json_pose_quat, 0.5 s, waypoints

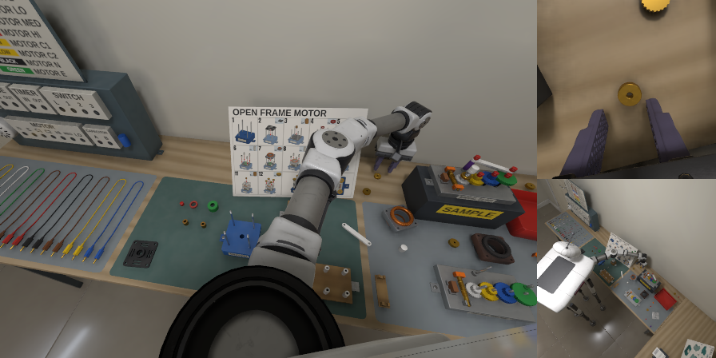R 709 -503 47, -1 0 -100, 39 92 -1, 38. Base. Head -9 52. Camera 244 -11 665, 61 -9 -79, -15 -99 0
{"arm": {"position": [0.709, -0.503, 0.047], "rotation": [0.004, -0.198, -0.980, 0.003], "gripper": 0.038}, "base": [0.000, 0.000, 0.000], "head": [-0.150, 0.909]}

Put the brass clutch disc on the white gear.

{"arm": {"position": [0.705, -0.496, 0.014]}, "head": [-0.151, 0.909]}
